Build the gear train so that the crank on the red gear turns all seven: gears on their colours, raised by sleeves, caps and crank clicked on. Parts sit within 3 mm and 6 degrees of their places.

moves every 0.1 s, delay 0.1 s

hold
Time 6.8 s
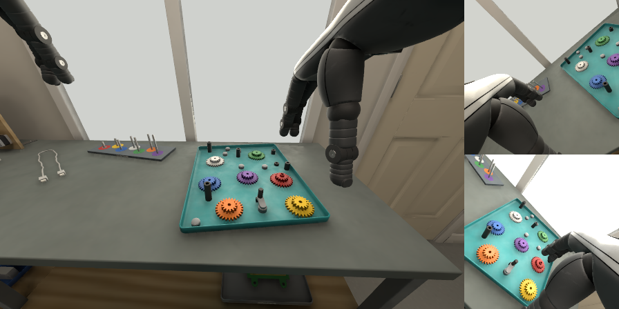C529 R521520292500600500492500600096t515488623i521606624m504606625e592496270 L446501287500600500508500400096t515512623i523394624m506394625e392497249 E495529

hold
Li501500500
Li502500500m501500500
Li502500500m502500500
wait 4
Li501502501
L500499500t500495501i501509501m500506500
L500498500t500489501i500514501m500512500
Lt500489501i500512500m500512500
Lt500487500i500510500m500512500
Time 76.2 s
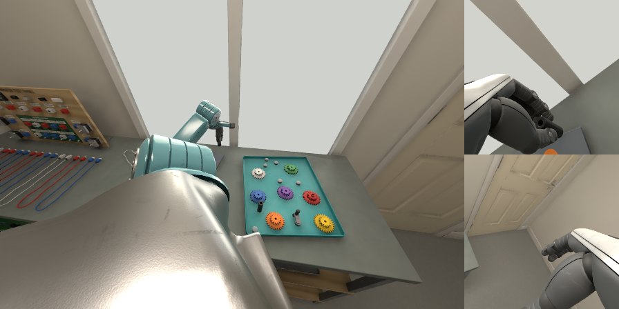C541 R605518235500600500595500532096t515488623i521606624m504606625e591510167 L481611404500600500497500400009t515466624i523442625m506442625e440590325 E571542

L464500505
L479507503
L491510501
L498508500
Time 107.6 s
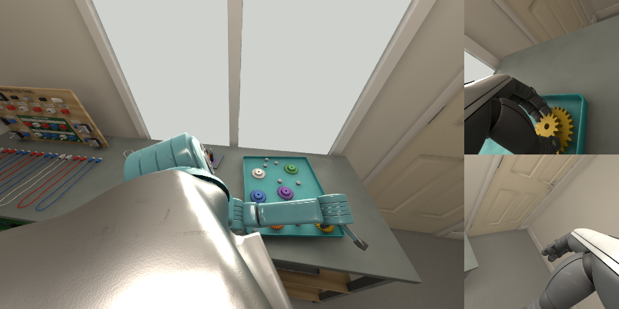C541 R605518235500600500595500532096t515488623i521606624m504606625e591510167 L587638315500600501427500431031t515477624i525432626m506430625e500612307 E571542

L499496500
L499489501
L494478504500499499500
L484468510500497500500
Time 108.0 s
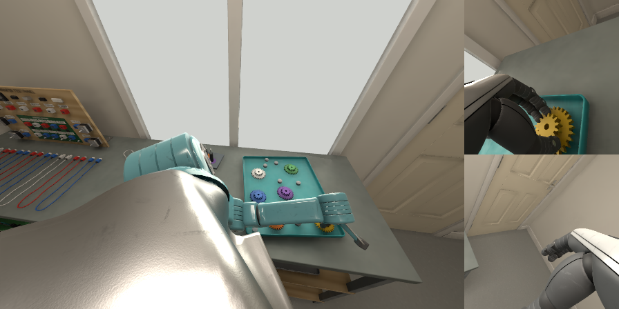C541 R605518235500600500595500532096t515488623i521606624m504606625e591510167 L587635316500600501427500431031t515477624i524432625m506430625e501612308 E571542

L471465519499495500500
L459470527499493500500
L450479532500492500500
L446487535500491501500
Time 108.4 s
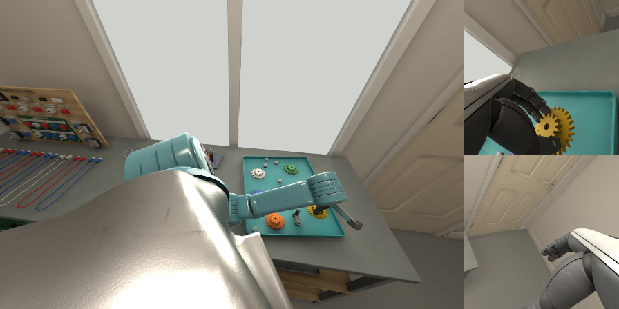C541 R605518235500600500595500532096t515488623i521606624m504606625e591510167 L576623323501600500432500427031t515477624i524432625m506430625e496611312 E571542

L445492536500490501500e456497515
L445495536500489501500
L445496536500489501500
L445497536500489501500
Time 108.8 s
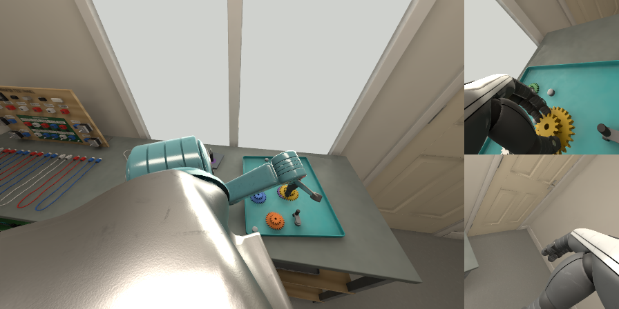C541 R605518235500600500595500532096t515488623i521606624m504606625e591510167 L553618337501600500443500418031t515477624i524432625m506430625e478610317 E571542

L445497536501489501500
L446496536501489500500
L446496536500489500500
L445496536500489501500
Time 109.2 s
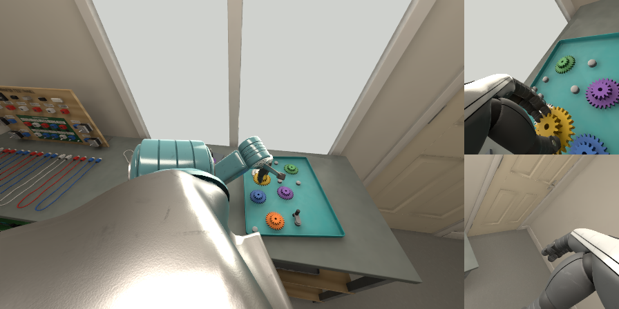C541 R605518235500600500595500532096t515488623i521606624m504606625e591510167 L527617354501600500458500409031t515477624i524432625m506430625e455606314 E571542

L445496536501488501500
L445496536501488501500
L445496536500488500500
L446496536500488500500e482490494
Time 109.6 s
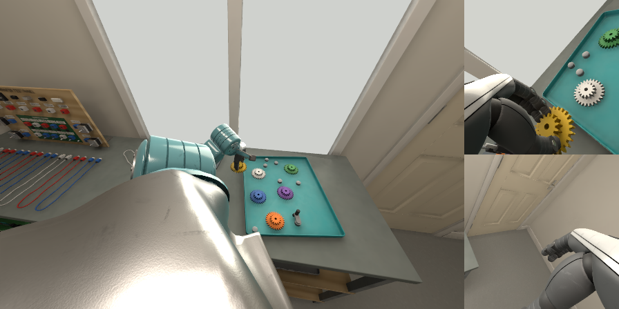C541 R605518235500600500595500532096t515488623i521606624m504606625e591510167 L507615368500600500472500404031t515477624i524432625m506430625e447604310 E571542

L446497536501488501500e484490498
L445496536501488501500
L445496536500489500500
L446496535500489500500
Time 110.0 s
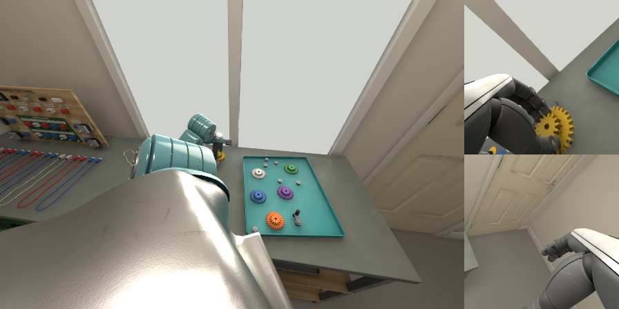C541 R605518235500600500595500532096t515488623i521606624m504606625e591510167 L484614383501600500489500401031t515477624i524432625m506430625e441600309 E571542

L446496535501489501500
L446496535501489501500
L446496536501490501500
L446497536501490500500t500485496i499507498
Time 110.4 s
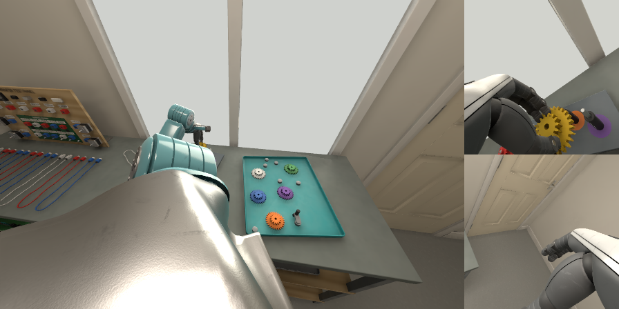C541 R605518235500600500595500532096t515488623i521606624m504606625e591510167 L461612398501600500505499400031t515477624i524432625m506430625e437595313 E571542

L446501536500490500500
L446506535500491501500
L452516532501492501500
L463528525501494501500
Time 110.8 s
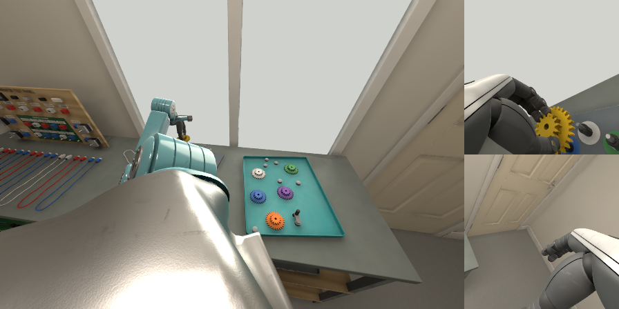C541 R605518235500600500595500532096t515488623i521606624m504606625e591510167 L435613414502600499520499402031t514477624i524432625m506430625e436587323 E571542

L476531516501496501500
L489526507
L498517502500499501500
hold
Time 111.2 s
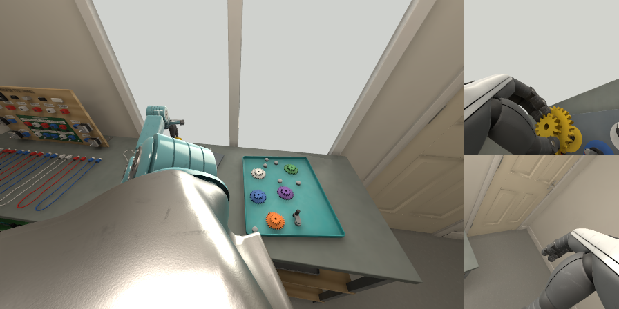C542 R605518235500600500595500532096t515488623i521606624m504606625e591510167 L426623420502600500525500403031t514477624i524432625m506430625e437587325 E571542

hold
L500500500
hold
L500501500500498501500
L501504500500495501500
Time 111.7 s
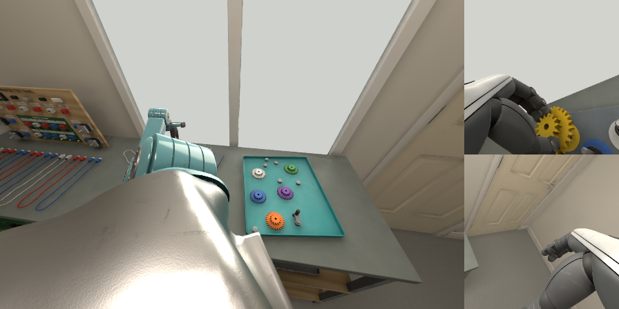C541 R605518235500600500595500532096t515488623i521606624m504606625e591510167 L426625420501600500525500403031t514477624i524432625m506430625e438588326 E571542

L501505500501494501500
L501506500
L501506500t502485497
L500506500
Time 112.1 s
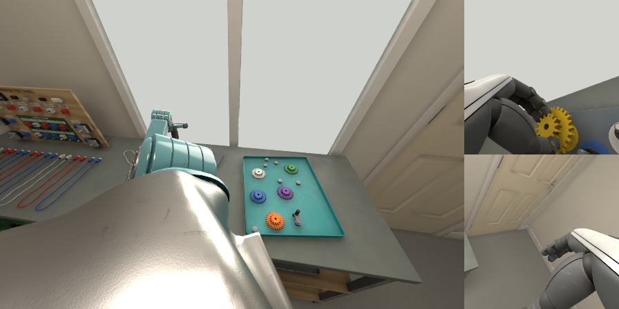C541 R605518235500600500595500532096t515488623i521606624m504606625e591510167 L427627420499600501531501405031t514477624i524432625m506430625e439589325 E571542

L500505500
L500505500
L500505500
L500506500
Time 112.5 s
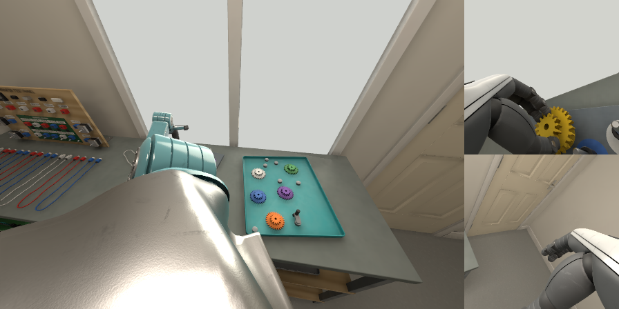C541 R605518235500600500595500532096t515488623i521606624m504606625e591510167 L427629420499600501531501405031t514477624i524432625m506430625e439590325 E571542

L500506500
L500506500
L500505500
L500505500
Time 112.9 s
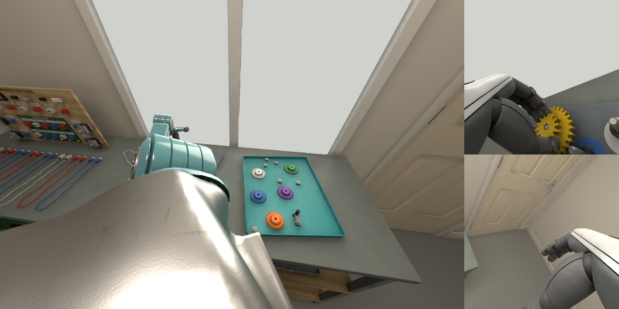C541 R605518235500600500595500532096t515488623i521606624m504606625e591510167 L426632420499600501531501405031t514477624i524432625m506430625e440590325 E571542

L500504500
L500503500
hold
hold
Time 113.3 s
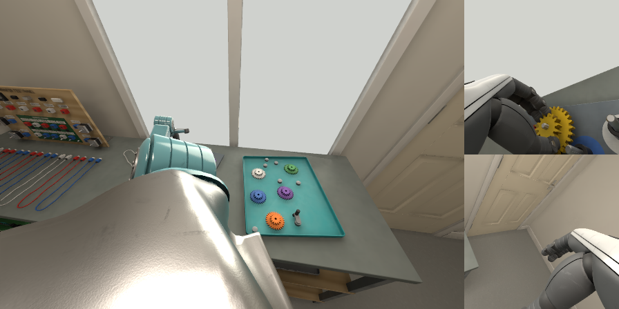C541 R605518235500600500595500532096t515488623i521606624m504606625e591510167 L426633420499600501531501405031t514477624i524432625m506430625e440591325 E571542

L500499500t502488498i499505499m499507498
L500498500t501495499i500502499m500503499
Lt500501500i500499500m500499500
Li500499500
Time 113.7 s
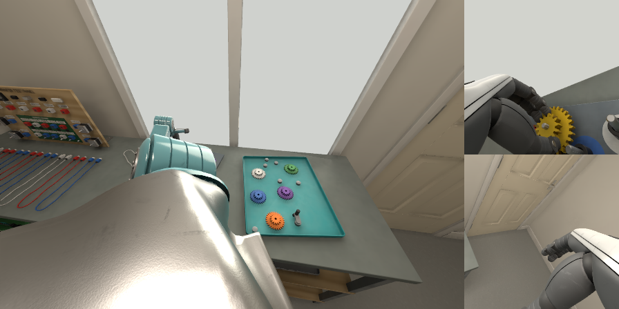C541 R605518235500600500595500532096t515488623i521606624m504606625e591510167 L426633420499600501531501405032t514478624i524431625m506430625e440591325 E571542

Lt500501500i500498500m500498500
Lt500502500i500498500m500498500
Lt500505500i500494500m500494500
Lt500506500i500493500m500494500
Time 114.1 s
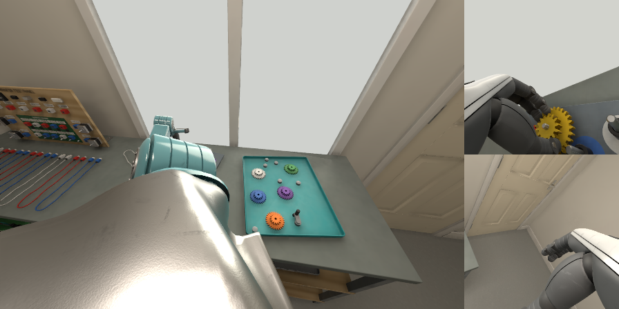C541 R605518235500600500595500532096t515488623i521606624m504606625e591510167 L426633420499600501531501405037t514480624i524429625m506427626e440591325 E571542

Lt501504500
hold
Lt501500500i499499500
L500499500
L500493500
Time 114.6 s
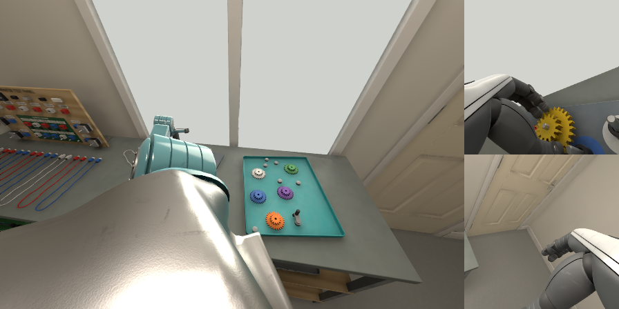C541 R605518235500600500595500532096t515488623i521606624m504606625e591510167 L426633420499600501531501405047t515484624i524423625m506422626e440591325 E571542

L501485499500501500500
L508473494500503500500
L516465488499506500500t500501500i500499500
L529466478499510500500e489500485
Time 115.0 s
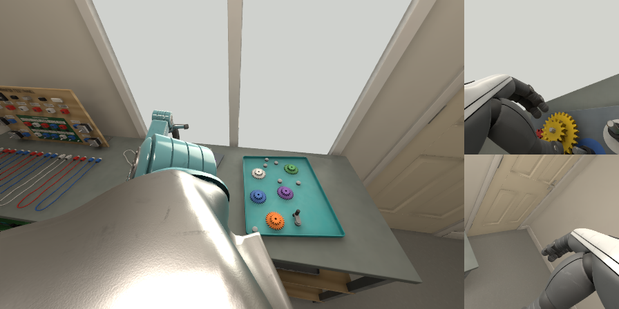C542 R605518235500600500595500532096t515488623i521606624m504606625e591510167 L429625419499600501528501404047t515484624i523422625m506422626e439590324 E571542

L541473470500514500500
L548484464500517500500
L550493462499518499500
L551498462499519499500
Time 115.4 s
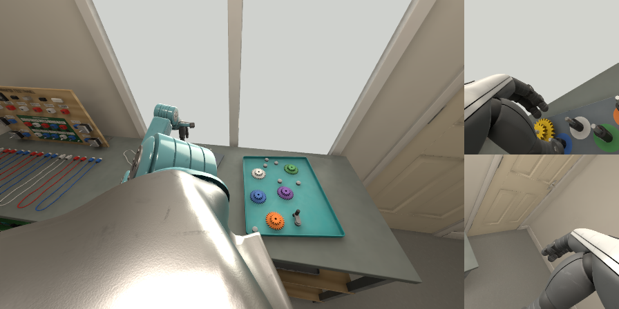C541 R605518235500600500595500532096t515488623i521606624m504606625e591510167 L446615406499600501508501400049t515485624i523422625m506422626e435592316 E571542

L551501462499521499500
L551502462499522500500
L552502462499522500500
L552502463499521499500
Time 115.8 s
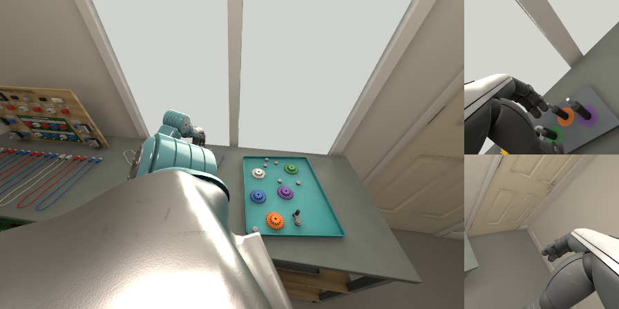C541 R605518235500600500595500532096t515488623i521606624m504606625e591510167 L467615390499600501478501402049t515485624i523422625m506422626e435596307 E571542

L552503462499522499500
L552503462499522499500
L552502462499522499500
L552502462499521499500
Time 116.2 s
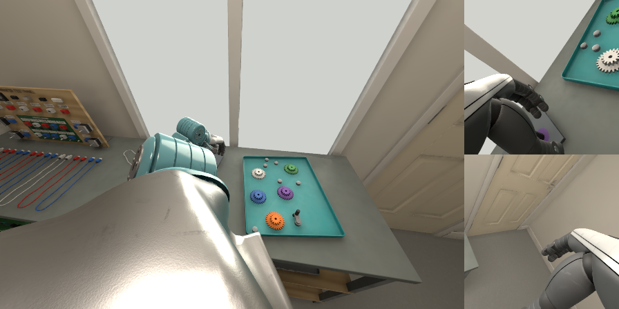C541 R605518235500600500595500532096t515488623i521606624m504606625e591510167 L489616374499600501450500414049t515485624i523422625m506422626e436599302 E571542

L551503462499521500500
L551504463499520500500
L551506463499519499500
L550512464500518499500
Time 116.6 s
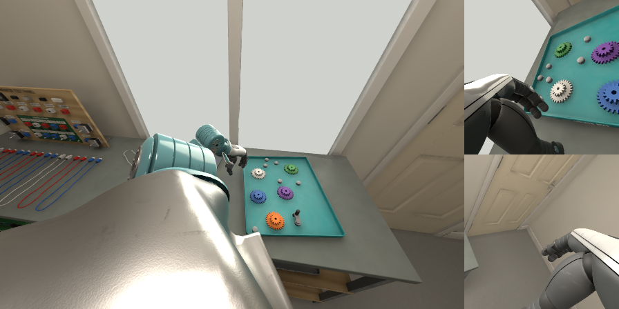C541 R605518235500600500595500532096t515488623i521606624m504606625e591510167 L510617358499600500427499432049t515485624i523422625m506422626e439600305 E571542

L547519466500517499500
L538528472499513499500
L526534480499509500500
L514530490500505500500
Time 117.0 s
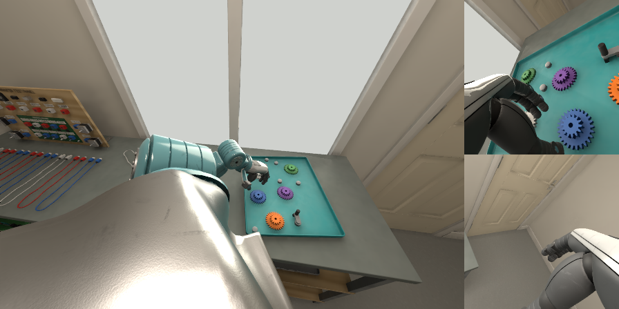C541 R605518235500600500595500532096t515488623i521606624m504606625e591510167 L528627345499600500414499449049t515485624i523422625m506422626e445604307 E571542

L505521496
L501511499500501499500
hold
hold
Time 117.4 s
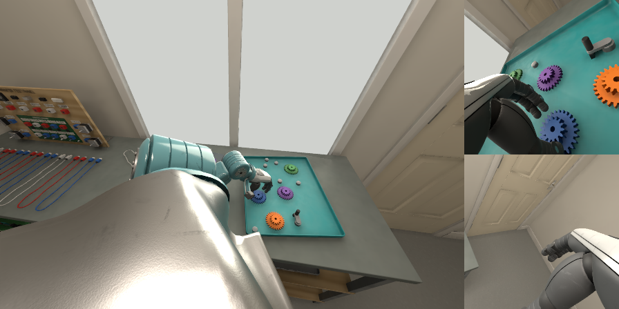C541 R605518235500600500595500532096t515488623i521606624m504606625e591510167 L530634343500600500412500452049t515485624i523422625m506422626e446605303 E571542

hold
L499503501
L500507501
L500510500
L500510500
